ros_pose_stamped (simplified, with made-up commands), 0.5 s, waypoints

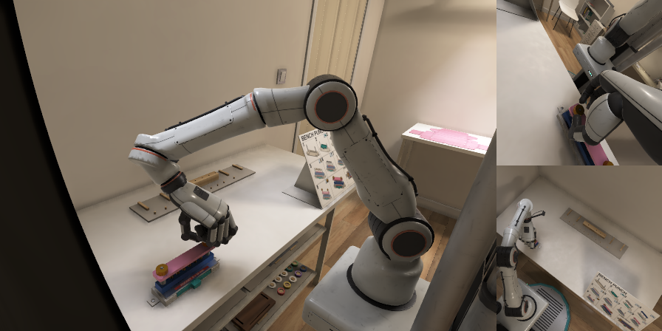R 456 252 878, -1 2 -100, -82 -58 0, 19, tips 24 38 155, 24 95 157, 9 62 105, -14 57 94, -31 55 85. Base. Camera -19 693 1406, 57 -71 -41, -76 -65 7
pose: {position: {x: 0.4562, y: 0.2521, z: 0.8776}, orientation: {x: -0.888, y: 0.460, z: 0.006, w: 0.006}}
gripper: {position: 0.0188}
thumb: {thumb_x: 0.0242, thumb_y: 0.0383, thumb_z: 0.1547}
index: {index_x: 0.0243, index_y: 0.0949, index_z: 0.1568}
middle: {middle_x: 0.0092, middle_y: 0.0620, middle_z: 0.1053}
ring: {ring_x: -0.0140, ring_y: 0.0569, ring_z: 0.0940}
little: {little_x: -0.0305, little_y: 0.0554, little_z: 0.0847}
base: {forward: 0.0000, left: 0.0000, turn_left: 0.000}

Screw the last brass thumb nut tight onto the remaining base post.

pose: {position: {x: 0.4557, y: 0.2502, z: 0.8778}, orientation: {x: -1.000, y: 0.001, z: 0.001, w: 0.004}}
gripper: {position: 0.0182}
thumb: {thumb_x: 0.0244, thumb_y: 0.0384, thumb_z: 0.1547}
index: {index_x: 0.0240, index_y: 0.0950, index_z: 0.1567}
middle: {middle_x: 0.0092, middle_y: 0.0621, middle_z: 0.1050}
ring: {ring_x: -0.0140, ring_y: 0.0569, ring_z: 0.0942}
little: {little_x: -0.0300, little_y: 0.0555, little_z: 0.0845}
base: {forward: 0.0000, left: 0.0002, turn_left: 0.000}
